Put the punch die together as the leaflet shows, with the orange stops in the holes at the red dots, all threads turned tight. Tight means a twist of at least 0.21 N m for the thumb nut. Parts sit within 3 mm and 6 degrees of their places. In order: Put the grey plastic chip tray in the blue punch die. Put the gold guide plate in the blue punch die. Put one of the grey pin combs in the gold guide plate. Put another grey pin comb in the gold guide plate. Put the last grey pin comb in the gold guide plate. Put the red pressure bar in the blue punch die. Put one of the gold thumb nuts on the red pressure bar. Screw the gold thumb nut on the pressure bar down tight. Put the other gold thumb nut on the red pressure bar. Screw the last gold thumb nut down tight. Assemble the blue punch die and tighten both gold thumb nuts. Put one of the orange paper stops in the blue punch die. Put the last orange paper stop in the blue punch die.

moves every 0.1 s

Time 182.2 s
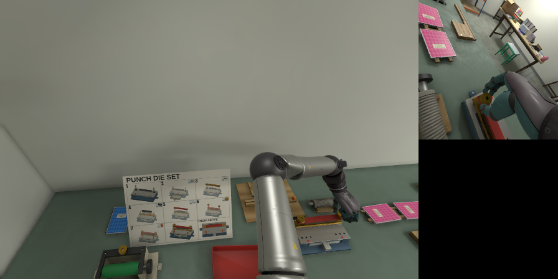C537 R635682365500600500571500429024t516527624i525566625m506567625r489543556l478542551e539597346

R498499499500439500500t501494500i499506500m500505500r500498503l500500502
R499499499500433500500t499496500m500505500r500498507l501498505
R499499499500436499500m500502500r500500505l500499503
R499499499501442499500r500500503l501498505
R498499500501447499500r500500502l501499504
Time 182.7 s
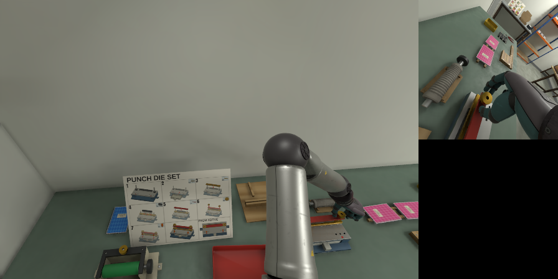C537 R635683365499600499599501513035t516522624i524572625m506572625r490541562l478540555e547572335

R499498500501453499500
R499497501501457499500t498499500r500500502
R499497501501460499500r500500502l500500501
R499498501501460500500
R500497500502460500500
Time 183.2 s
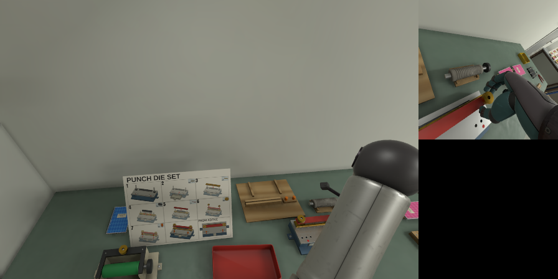C537 R634683365499600498571502571035t515522624i524572625m506572625r490541565l478539559e580560307

R501495501502461500500r500499501
R501495501502460499500e568534418
R500496501502455500500m501500500e564553420
R501495500502449500500
R502494500503442500500
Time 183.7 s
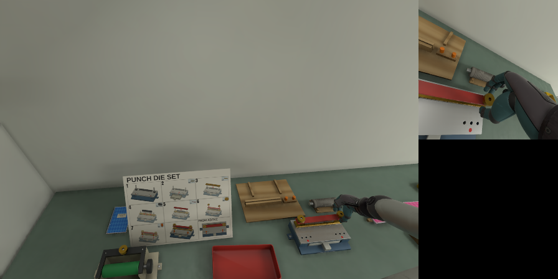C537 R634683365499600497513503599035t515522624i524572625m507572625r490540566l478539559e610576274

R503494499503437500500
R502497499502433500500
R501498499501432501500
R499499500501431501500
R499499499501431501500i500499500m500499500
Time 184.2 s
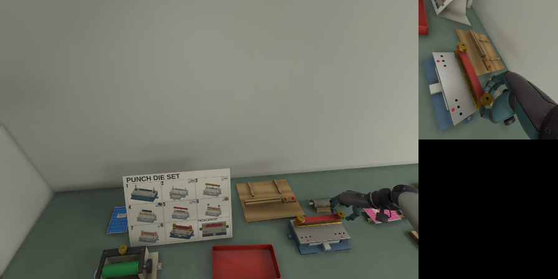C537 R635682365501600499424501565035t515522624i524572625m507572625r490540566l478539559e619605275

R499500499500431501500t500504500i500495500m500495500
R499499500500431500500
R497498501500445500500t500504500i500495500m500495500
R497497500499468500500t500504500i500495500m499500500
Ri500495500
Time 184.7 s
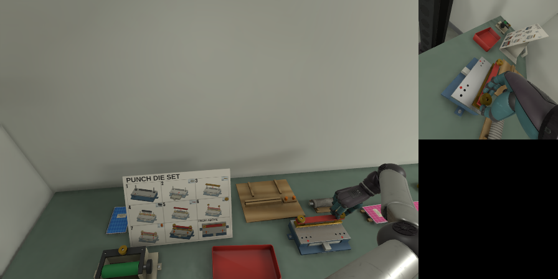C537 R635682365500600500401500483026t515525624i524566625m507567625r490540566l478539559e610614303

Rt500499500i500495500m500502500
R499499500500499500500i500495500
Rt501505499i499498499m500497499
Rt501510498i499496498m500495498r500501498l501500498
Rt501510498r500500497
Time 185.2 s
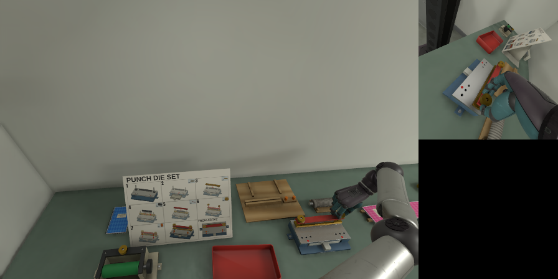C537 R635682365500600500402500480023t515527624i524563625m506566625r490540565l479539559e609615306

R499499499500515499500i499495498m500497499l501500497
R499499499500537499500t500510498i499494498m500497499r500500497e522490454
R499499499501557500500t501512497i498493498m500496499r500500497l501500498
R499499500501566500500t502513497i498492498m499494498l501500498
R498498500501559500500t504515496i498491498m499492498r500500497l500500498
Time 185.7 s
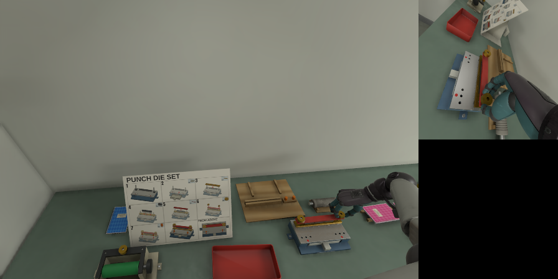C537 R635682365501600499406501535021t513528624i524563625m507566624r490540561l479539555e617610286

R498498500501545501500t504516495i498490497m499491497l500500498
R499499500501532501500t504518495r500501497l500500498
R500499500501525500500t505518495l500501498e502490475
R500498500501523499500r500501498
R500498500501523499500
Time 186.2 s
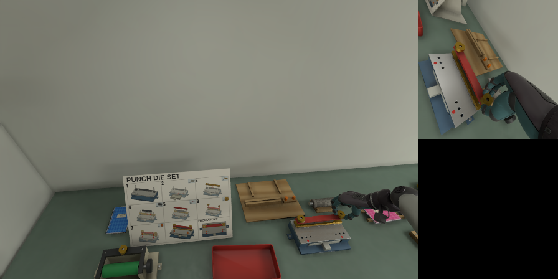C537 R634682365500600499438500578020t513528624i524562625m506565624r490541557l479540552e619602270

R500499500501533500500
R499499501500548500500r500501499l500501499
R499498500500550500500
R500498500501539499500
R500499500501527499500t505512497i499494498m500495498r500501499l500501499
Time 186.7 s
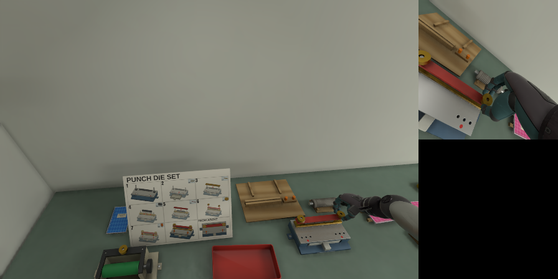C537 R634682365500600499493501600020t513528624i524562625m506565625r490542556l478541551e615585267

R500499500501520500500t505514496i498493498m500494498
R500499500500518500500t505517495m500493497r499501499
R499499500500518500500t506519494i498491497m500492497
R499499499500518499500
R499499499500518499500
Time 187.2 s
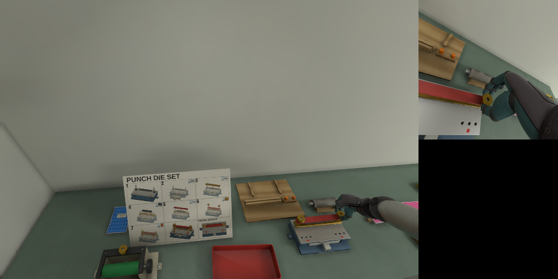C537 R634682365500600500522500597020t513528624i524562625m506566624r490543555l478542550e608573275

R499499499500516500500
R500499499500515500500
R499499499500514500500
R499499499500513499500
R499499499500512499500
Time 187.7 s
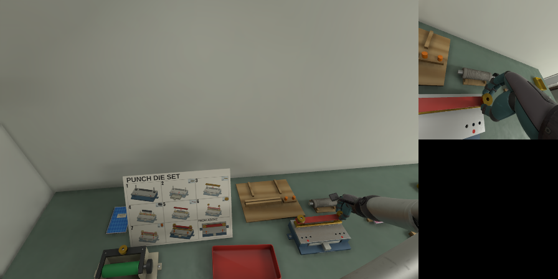C537 R634682365500600500544500590020t513529624i524562625m507566625r489543555l478542550e599565287

R499499499500512500500
R499499499499513500500
R499499499499513500500
R499499499500513500500
R499499499500513500500t507518494m499491496
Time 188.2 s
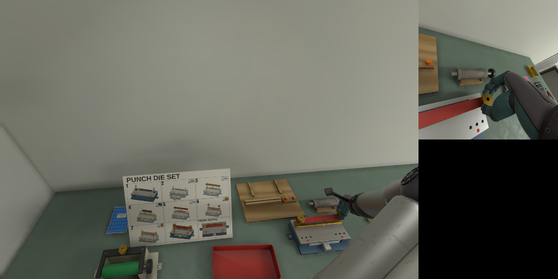C537 R634682365500600500560500580020t513529624i524562625m507566625r489543555l478542550e589560298

R499499499500514500500
R499500499499522500500
R499500498499530500500
R498500498499536499500
R498499499500535499500
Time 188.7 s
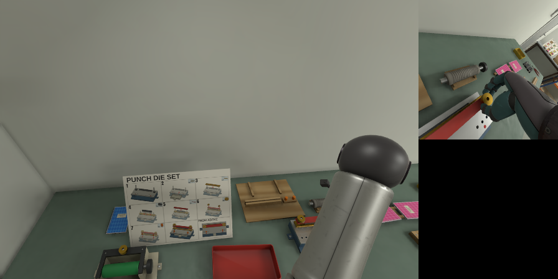C537 R635682365499600500584501554020t515529623i524563625m506566624r489543555l478542550e569561318

R498499499500529499500e440522546
R499499499500523499500
R499499498499520500500t506516496m500489497
R499499498499519500500
R499499498499519500500e472522520
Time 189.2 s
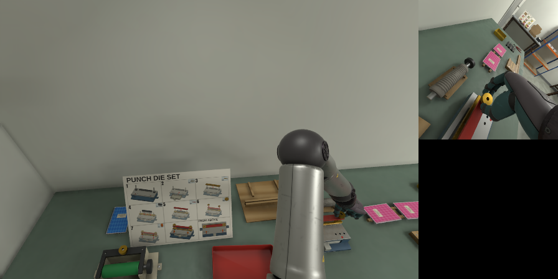C537 R635682365500600500598500519020t515529624i524563625m506566625r489543555l478542550e549570333

R498500498499519500500
R498500499499522500500
R498500499499536500500t503517495m499490496
R498500499500552500500
R498500499500564500500e493560523
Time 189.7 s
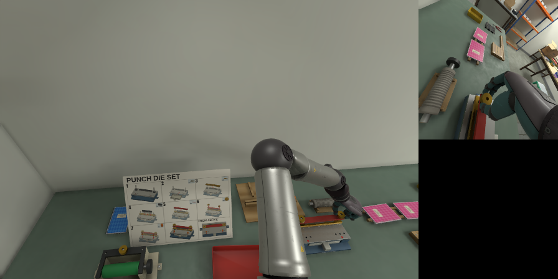C537 R635682365500600500596500473020t517529624i525563625m506566625r489543555l478542550e537585342

R498500499499564500500t501512496i498492498m500493497
R498500498499544500500t501504499i499497499m500497499
R497500498499516500500t500498500i500501500m500501500
R497500498500481501500t501497500i500503500m500503500
R498500498500455501500t501495500i500504500m500504500
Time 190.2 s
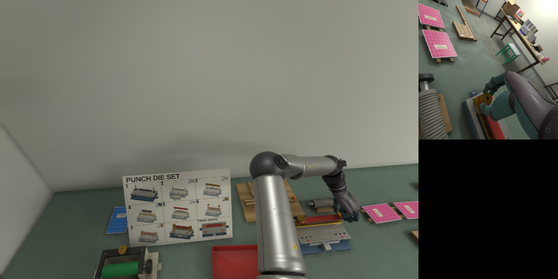C538 R635682365501600500572500431024t517528624i525566626m506568625r489543555l478542550e539596346

R498500498499439501500t499494500i499507499m500506500r500499504l501498504
R499500497499433500500i499506499m500504500l501497504
R499501497500436500500i499503500m500501500r500498507l500499504
R500501497500441499500t499499500r500499503l500499502
R499500499501447499500l500500502
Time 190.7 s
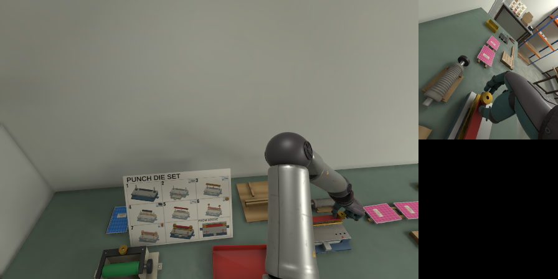C537 R635682365499600499599501515035t516522624i524573625m506573625r490541562l478540555e548571334

R499498501501452499500i500499500r500500502
R499498500501457500500l501500502
R500498500501460500500t498499501
R500498500501461500500r500500502l501500502
R500498500502461499500t497498501r500500502
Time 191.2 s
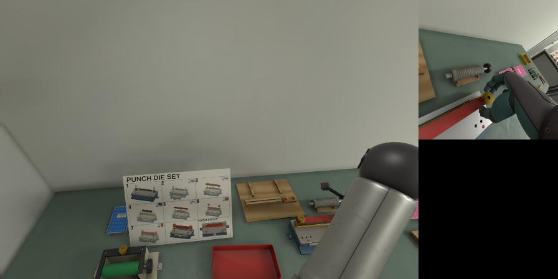C537 R634683365499600498569502572035t515522625i524572625m506572625r490541564l478539557e582560306

R501496500502461499500t499500500l500500502
R501495500502459499500t500500499r500500501e569538416
R502495500502454500500m501499500e565556417
R502494500502449500500t501500500e557571427
R503494499502443500500e546581445
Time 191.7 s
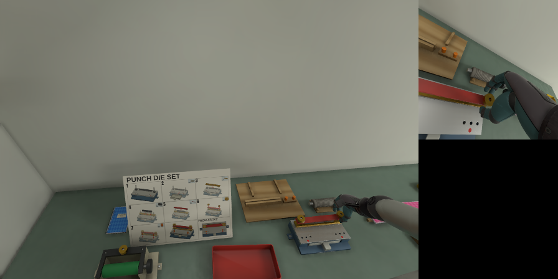C537 R633683366499600497511503599035t514522624i524572625m507572625r490541566l478539559e610577273

R504494499502437500500e533581474
R503496498502433500500
R502498498502431501500
R501499499501431501500
R500499499501431501500t500503500i500497500m500498500
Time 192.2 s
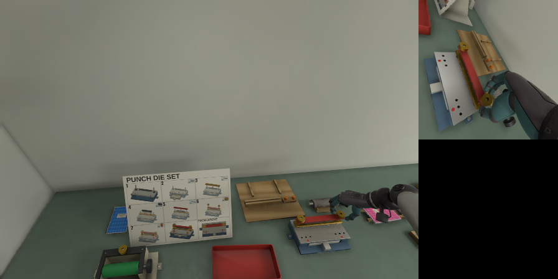C537 R634682365501600499423501563035t515522625i524572625m507572625r490541566l478539559e619606276

R500499499500431501500t500506500i500495500m500495500
R499498499500432501500i500495500
R499497499500448501500t500505500i500495500m500495500
R499497499500471500500t500500499i500495500m500495500
R499498498500489500500t499501499i500495500m500495500
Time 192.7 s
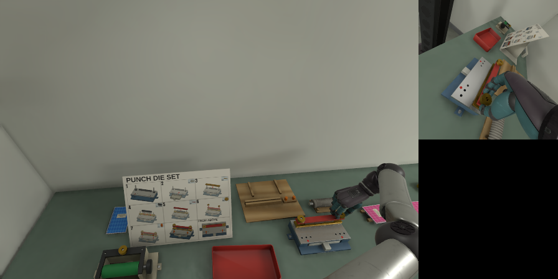C537 R634682365500600500401500483024t516525625i524565626m507565625r490541566l478539559e610615304

Ri500494500m500495500
Rt499504499i500499499m499499499
Rt500512497i499496498m499496498r500500499l501500499
Rt501520495i499493497m499493496r500500497l501500497
R500498499t501522494i498491497m500491496
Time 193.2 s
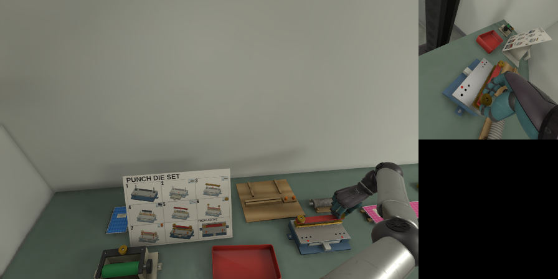C537 R634682365500600500402500480022t516526624i524563625m506563625r490541565l479539558e609615305

R500498499t501520494r500500497
Ri498490497r500500497l501501498
Rl501501498
Rt500519495m499490496r500500497l500501498
hold
Rr500501497l500500498
R500499499500507500500
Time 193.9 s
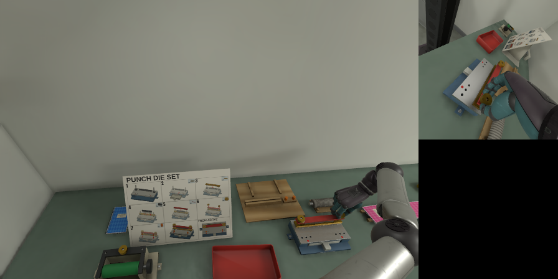C537 R635682365500600500402500480021t516528624i523563625m506564625r490541559l478541554e609615305

R500499499500528499500r500501498l500501498e517494466
R500499499500549499500
R500499499501563500500r500501498l500501498
R500499500501568500500
R500498500501570500500e513470424
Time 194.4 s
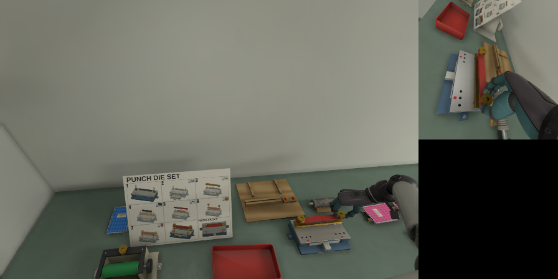C537 R635682365501600499411501546020t515528624i524563625m506565625r490542556l478542551e618609283

R500498500501571500500
R500498500502571500500
R499499500502569500500
R499499500502563499500
R499500499501558499500
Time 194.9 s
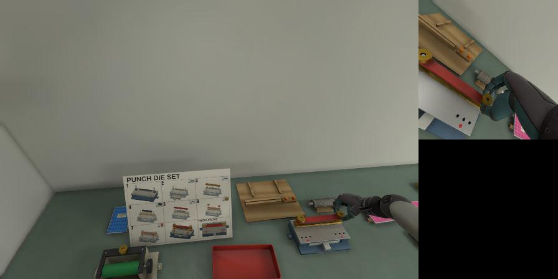C537 R634683366500600499495501600020t514528624i523562625m506564625r490542556l478542551e615585268

R499500499501551499500t504519494r500501500
R500499499501546500500
R500499498500541500500
R500500498500539500500t507519494
R500500498499539499500
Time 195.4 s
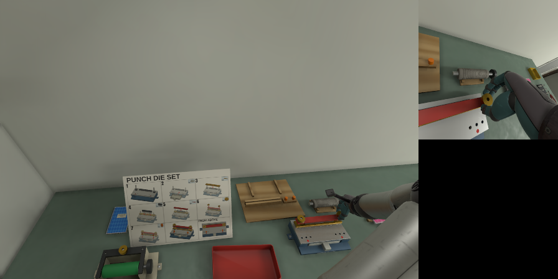C537 R634683365499600500560501580020t513528624i523562625m506565625r490543556l478542551e590561298

R500500498499539499500
R499499498499539499500
R499499498499536499500
R499499499499529499500e440523547
R499499499499523499500
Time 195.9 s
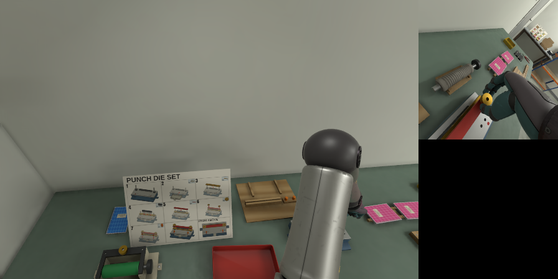C537 R635683365500600500593500536020t516528624i524563625m506564625r490543556l478542551e558564326

R499499498499520500500
R499499499499519500500
R498499499500519500500
R498499499500519500500
R498499498500523500500
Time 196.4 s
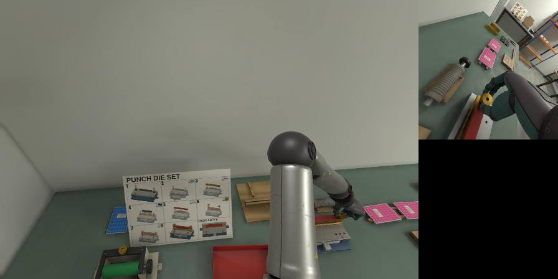C537 R635682365500600501600500507020t516528624i524563625m506565625r490543556l478542551e545573336

R499500498499538500500e471542524
R499500498499550500500t503517494m500488495
R498499499499547500500
R498499499499536500500
R498499499500527500500
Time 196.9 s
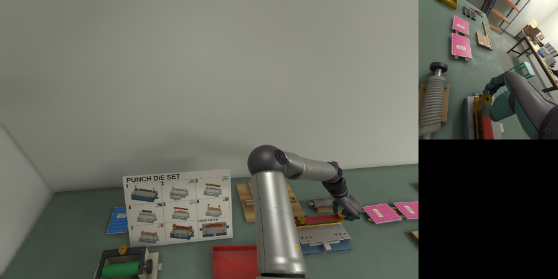C538 R635682365500600500586500450020t516528624i524563625m506564625r490543556l478542551e537591344

R498499498500524500500
R498499498500523500500
R498499499500521501500t502512497i499492498m500492497
R498499499500514501500t500504499i500498499m500498499
R498499499500506501500t500499500i500501500m500501500
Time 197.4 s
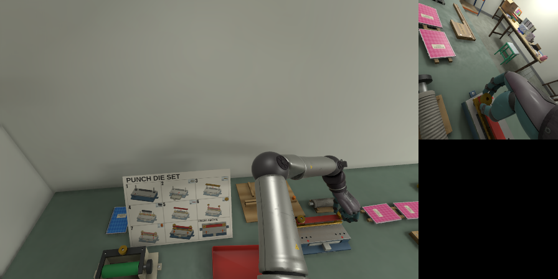C537 R635682365501600500566499425021t516528624i524563625m507565625r490543556l478542551e541597346

Rt500497500i499504500m500503500
R498500498500498501500t500494500i499506500m500505500
Rt500493500i499507499m500506499r500499502l500499501
R499500499501492500500t500496501i500507500r500498506l501498505
R500499499501473500500i500503500m500502500r500498505l500498504
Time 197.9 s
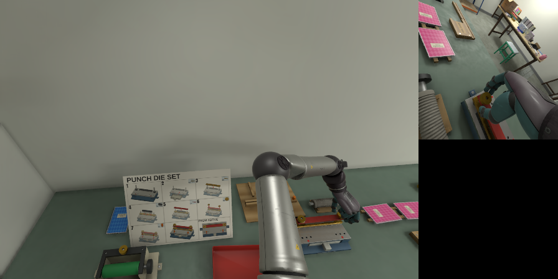C537 R635682365500600500567500426036t516521624i523572625m507572625r490542558l478541552e541597346

R500499499501452500500t499501500r500497505l501499506
R499499499500438500500i500498500m500499500r500498503
R499499498500434500500r500499503l501500504
R499500498500438499500l500500502
R500499498500442499500
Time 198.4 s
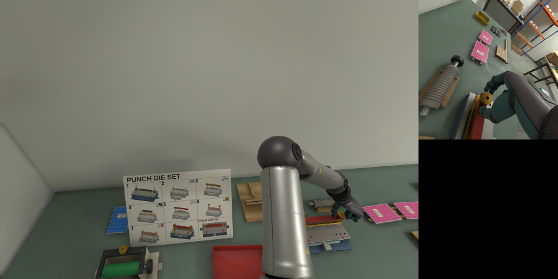C537 R635683365499600499600501500035t515522624i523572625m507572625r490539564l479539559e544575337

R499499500501448499500r500501501
R500498500501454500500r500501501l500500501
R500498500501458500500t499499501r500501501
R500498500501461500500r500500501
R500498499502461500500t498498501
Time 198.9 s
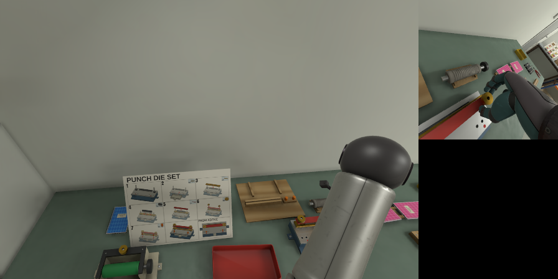C537 R634683365499600498576502565033t516523624i523571625m507572625r490540565l478539560e576560312

R500498499502462500500
R502496500502462500500
R502496500502460500500t500500499e568542416
R502496500502454500500
R503495499502449500500
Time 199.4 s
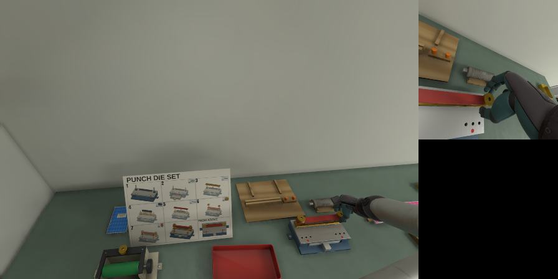C537 R634684366500600498524502597035t514521624i523571625m507572625r491540566l478539560e607572278

R504494498502443500500
R504495497502438500500
R502497497501434501500
R501499498501432501500
R500500499500431501500
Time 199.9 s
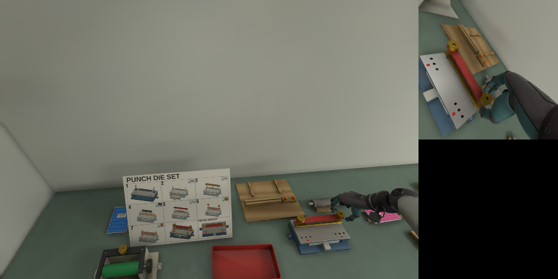C537 R635682365501600499436501577035t514521624i523571625m507572625r491540566l478539560e619604271

R499500499500431501500t501503500i500497500m500497500
R499500499499432501500t501504500i500495500m500496500
R498499499499433501500m500496500
R498498499499451501500t500503500i500495500m500496500
R498497499499473500500t500503500i500495500m500496500
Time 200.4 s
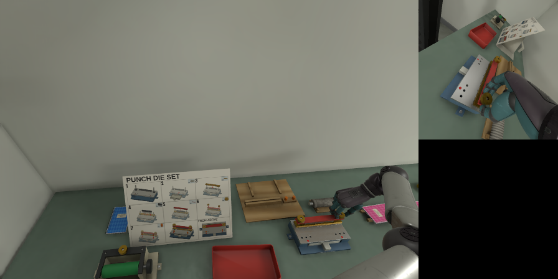C537 R635683365500600501401500488027t515525624i524567625m507567625r491540566l478539560e611615302

Ri500495500m500496500
Rt500498500i500500499m500495500
Rt500502500i500498499m500499500
R500499498499502500500t501510498i499494498m499496498r500501498l500500498
R500500498500519500500t501518496i499490498m499493497r500500497l501500497
